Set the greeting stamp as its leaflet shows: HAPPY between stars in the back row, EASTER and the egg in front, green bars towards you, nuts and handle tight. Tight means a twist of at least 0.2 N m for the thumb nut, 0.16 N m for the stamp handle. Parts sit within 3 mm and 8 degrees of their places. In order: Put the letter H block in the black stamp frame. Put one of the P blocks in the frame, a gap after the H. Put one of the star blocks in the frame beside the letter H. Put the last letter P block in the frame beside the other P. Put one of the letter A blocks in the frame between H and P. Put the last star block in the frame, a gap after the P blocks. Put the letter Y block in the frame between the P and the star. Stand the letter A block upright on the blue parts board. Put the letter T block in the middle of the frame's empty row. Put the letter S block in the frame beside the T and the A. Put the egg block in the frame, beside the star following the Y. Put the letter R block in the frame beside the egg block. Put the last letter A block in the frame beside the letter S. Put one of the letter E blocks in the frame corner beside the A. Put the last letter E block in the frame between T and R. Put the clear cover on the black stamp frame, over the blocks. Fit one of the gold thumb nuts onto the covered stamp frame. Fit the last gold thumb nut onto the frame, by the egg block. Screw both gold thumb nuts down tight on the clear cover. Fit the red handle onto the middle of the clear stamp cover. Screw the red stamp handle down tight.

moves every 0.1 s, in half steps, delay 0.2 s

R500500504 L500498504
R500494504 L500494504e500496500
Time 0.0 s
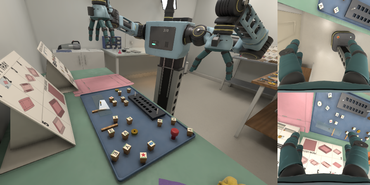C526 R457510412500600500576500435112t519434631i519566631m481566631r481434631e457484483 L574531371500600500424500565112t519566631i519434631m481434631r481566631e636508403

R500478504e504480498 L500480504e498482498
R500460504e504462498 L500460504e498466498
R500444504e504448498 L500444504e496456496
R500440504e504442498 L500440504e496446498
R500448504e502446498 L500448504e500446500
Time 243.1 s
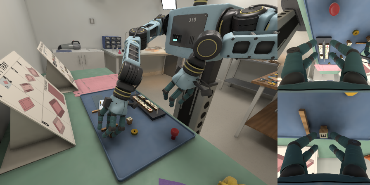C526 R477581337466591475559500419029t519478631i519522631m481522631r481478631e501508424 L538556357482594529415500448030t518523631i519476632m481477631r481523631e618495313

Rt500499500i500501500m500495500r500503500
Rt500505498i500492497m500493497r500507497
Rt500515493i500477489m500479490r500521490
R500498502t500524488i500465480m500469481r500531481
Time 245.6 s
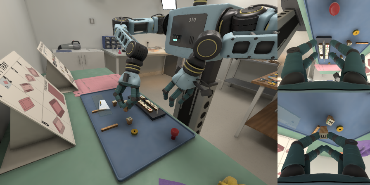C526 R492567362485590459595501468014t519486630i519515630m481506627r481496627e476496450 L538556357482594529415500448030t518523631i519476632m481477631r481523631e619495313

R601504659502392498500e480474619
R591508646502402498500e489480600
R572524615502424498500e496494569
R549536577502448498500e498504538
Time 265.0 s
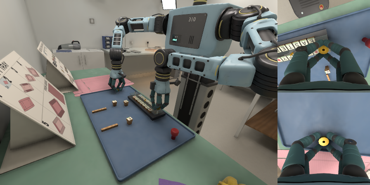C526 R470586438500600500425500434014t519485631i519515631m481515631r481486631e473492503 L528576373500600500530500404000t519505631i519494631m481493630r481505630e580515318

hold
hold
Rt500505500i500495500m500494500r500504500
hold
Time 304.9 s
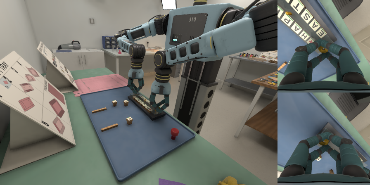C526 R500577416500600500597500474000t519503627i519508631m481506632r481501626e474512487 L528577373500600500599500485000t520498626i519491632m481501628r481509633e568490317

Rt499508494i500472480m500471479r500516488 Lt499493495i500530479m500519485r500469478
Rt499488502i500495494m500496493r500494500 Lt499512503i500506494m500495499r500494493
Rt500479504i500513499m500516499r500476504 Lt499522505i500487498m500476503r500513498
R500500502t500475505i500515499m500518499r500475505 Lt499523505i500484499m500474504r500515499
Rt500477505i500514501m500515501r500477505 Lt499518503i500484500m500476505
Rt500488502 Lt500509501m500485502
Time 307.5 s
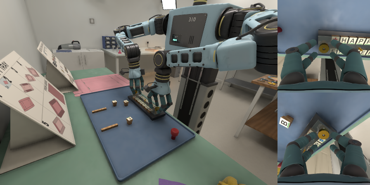C526 R504576415520598494527500596033t519475631i519524631m481524631r481475631e472506490 L528577373500600500434500575033t519524631i519475631m481476631r481524631e574502316

L501498506510356499500
L499498508514356500500e528520495
L495498509519358504500e534518494
L491498509519358508500
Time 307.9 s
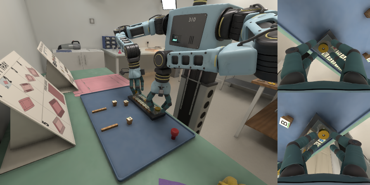C526 R504576415520598494527500596033t519475631i519524631m481524631r481475631e472506490 L527577374500600502400499507033t519524631i519475631m481476631r481524631e576505316

L486496504518360512500
L486496500516364514500
L488496497512384513500
L492496497507410511500
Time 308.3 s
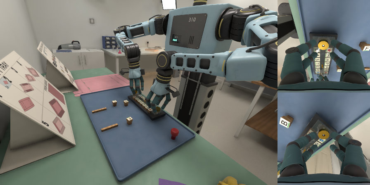C526 R504576415520598494527500596033t519475631i519524631m481524631r481475631e472506490 L526577375491599509424499435033t519524631i519475631m481476631r481524631e582509315

L496498498505444507500
hold
hold
hold
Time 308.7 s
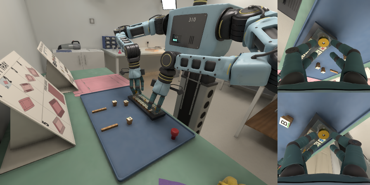C526 R504576415520598494527500596033t519475631i519524631m481524631r481475631e472506490 L524576375481598506469500405033t519524631i519475631m481476631r481524631e585512315

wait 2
R502502500t500504500i500495500m500495500r500505500 L502502502t500495500i500504500m500505500r500495500
R502504502 L502504502
Rt500504500i500495500m500495500r500505500 L502506502t500495500i500504500r500495500
R500502502t500504500i500495500m500495500r500505500 Lt500495500i500504500m500505500r500495500
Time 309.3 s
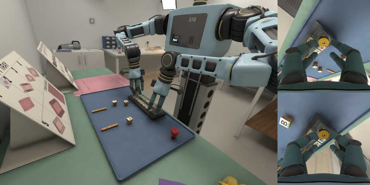C526 R504576415520598494527500596032t519476631i519524631m481524631r481476631e472506490 L524576374480598506474500404032t519524631i519476631m481476631r481524631e586512315

Rt500504500i500499500m500495500r500505500 Lt499500500i500504500m500505500r500495500
Rt500499500m500495500r500505500 Li500499500r500495500
Rm500495500r500505500 Li500499500m500505500r500495500
Rm500495500r500505500 Lm500505500r500495500
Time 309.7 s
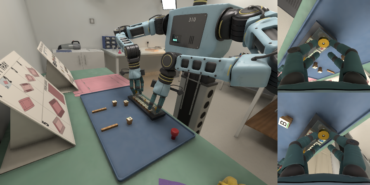C526 R504577415520598494527500596024t519480631i519520631m481518631r481482631e472506490 L524577374480598506474500404024t519520631i519479631m481482631r481518631e586513315

Rm500495500r500505500 Lt501500500r500495500
Rm500495500r500505500 Lm500505500r500495500
Rm500495500r500505500 Lm500505500r500495500
Rm500495500r500505500 Lr500495500
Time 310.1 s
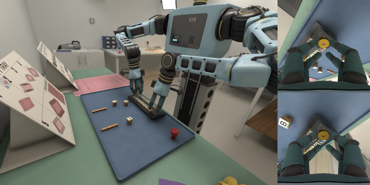C526 R504577415520598494527500596026t519479631i519520631m481512631r481487631e472506490 L524577374480598506474500404025t518520631i519479631m481487631r481512631e586513315

Rm500495500r500505500 Lm500505500r500495500
Rt500504499i500492497m500494497r500507497 Lm500505500r500496500
Rt500515495i500476490m500479488r500521488 Lt500489497i500516495m500514493r500486493
Rt500524489i500463479m500468476r500532476 Lt500479491i500530486m500527482r500473481
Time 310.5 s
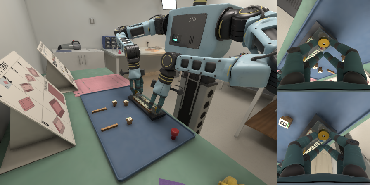C526 R504577415520598494527500596026t519479631i519520631m481507631r481493631e472506490 L524577374480598506473500404026t519521631i519479631m481492631r481507631e586513315

Rt500526487i500461475m500465472r500535472 Lt500472486i500539477m500536471r500464470
Ri500461475m500465472r500535472 Lm500534472
Li500539476m500535472r500465471
hold
R502498500500504500500 L502498502498504500500
R500498496500528500500 L503498506498528500500e494488497
R499498494500552500500 L503498508498552500500
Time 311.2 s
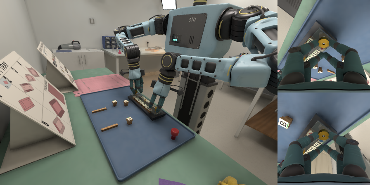C526 R504577415520598495527500596020t519482630i519517631m481505630r481495630e472506490 L524577374480598506473500404019t519518630i519482630m481495630r481504630e586513315

R499498494498550502500 L503498508500550500500
R500498496498534502500
hold
R502498500500506500500
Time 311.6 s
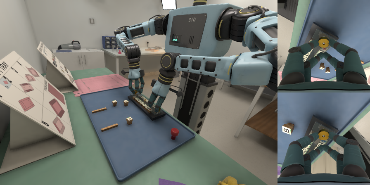C526 R504577414518598490547500588020t519482630i519518631m481505630r481495630e472507491 L524577375482598510453500412019t520517630i519482630m481495630r481504630e585511315

hold
hold
R500498498500524500500 L504498504500520500500
R498498496500548500500 L507498505500538500500
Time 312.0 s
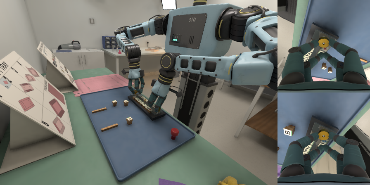C526 R504577414518598490550500586020t518482630i519518631m481505630r481495630e473507492 L524577375482598510450500413019t520517630i519482630m481495630r481504630e585511315

R495498494498566500500 L507498505500552500500
R495498494498570502500 L507498505500554500500
R496498496498552502500 L507498505500540500500
hold
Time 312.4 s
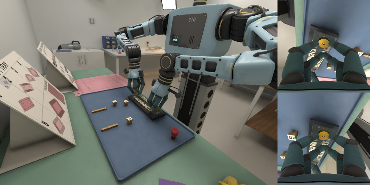C526 R503577413515598486569500572020t518482630i519518631m481505630r481495630e473508493 L524577376484598514435500424019t520517630i519482630m481495630r481504630e585510314

R500498498500514500500
hold
hold
L502498502498502500500
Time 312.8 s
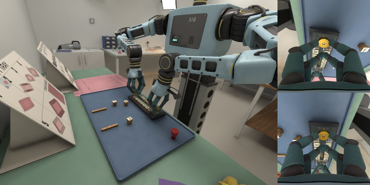C526 R503577413512598483581500559020t518482630i519518631m481505630r481495630e474509494 L525577376486598516425500433019t520517630i519482630m481495630r481504630e585509314

hold
hold
R500498500500524500500 L504498502500520500500t498474487i501538475
R498498498500542500500 L506498503500538500500i501538475
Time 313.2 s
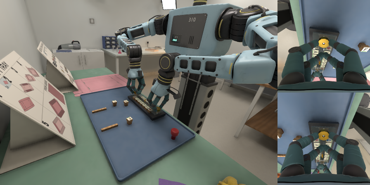C526 R503577413512598483581500558020t518482630i519518631m481505630r481495630e474509494 L525577377486598515425500434019t520517630i519482630m481495630r481504630e585509314

R498498498500542500500 L509498505500554500500i501538475e492486497
L509498505500556500500i501539475
R500498500 L506498503500544500500i501538475
R500498500498506502500 Li502538475
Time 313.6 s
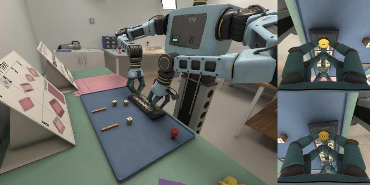C526 R502577413510598482590499543020t518482630i519518631m481505630r481495630e474510495 L526577377490598518414500449019t519517630i519482630m481495630r481504630e585508314

Li502539475
Li502539475
Li502539475
Ri499460475 Li502539475
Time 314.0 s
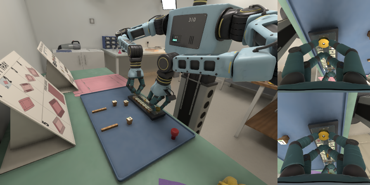C526 R502577413508598481591500540020t518482630i519518631m481505630r481495630e474510495 L526577377492598519408500462019t519517630i519482630m481495630r481504630e584507314

L502498502500506500500i502539475
L504498504500524500500i502539475
Ri499460475 L506498503500544500500i502539475
Ri499460475 L506498503500542500500i502539475
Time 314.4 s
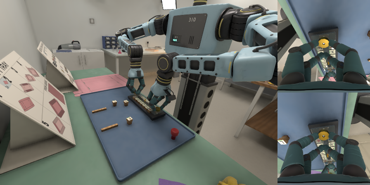C526 R502577413508598481592500540020t518482630i519518631m481505630r481495630e474510495 L526577377493598519407500463019t519517630i519482630m481495630r481504630e584507314

Rt501524489i499460475 Li502539475
Ri499460475 Li502539475
Ri499460474 Li502539475
Ri499460474 Li502539475
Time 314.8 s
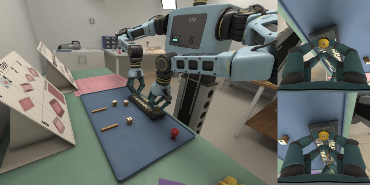C526 R502577413508598481592500540020t518482630i519518631m481505630r481495630e474510495 L527577378496598520402500481019t519517630i519482630m481495630r481504630e582507314

Ri499460474 Li502539475
Rt500519492i499468483m500472481r500528481 Lt499480491i502531483m500528480r500472480
Rt500507498i500488496m500490495r500510495 Lt500493498i501511496m500510495r500489495
R502500500t500499500i500501500m500501500r500499500 L502500502t500501500i500499500m500499500r500501500
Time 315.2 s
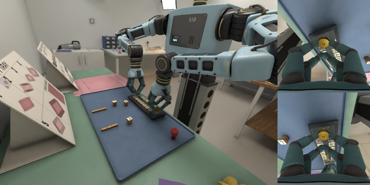C526 R502577413508598481592500540020t518482630i519518631m481505630r481495630e474510495 L527577377496598521402500482019t519517630i519482630m481495630r481504630e582507314

Rt500497500i500503500m500503500r500497500 Lt500503500i500497500m500497500r500503500
Rt500495500i500505500m500505500r500495500 Lt500505500i500495500m500495500r500505500
Rt500490500i500508500m500516500r500484500 L502500500t499510500i500491500m500483500r500517500
Rt500492501i500509500m500516501r500484501 Lt499510500i500489500r500517500
Rt500498501i500509500m500514501 Li500490500
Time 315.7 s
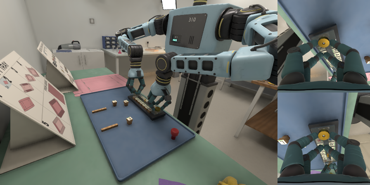C526 R502577412508598480592500540026t518479630i519521631m481508630r481492630e474510495 L527577378497598520402500482026t519521630i519479631m481492630r481508631e582507314

Rt500503500i500507500r500493500 Lt500502501i500492500m500493500r500507500
Rt500503500i500502500 Lt500496500i500496500
Rt501503500i500496500r500498500 Lt500495500i500504500
Rt501503500 Lt500496500i500508500
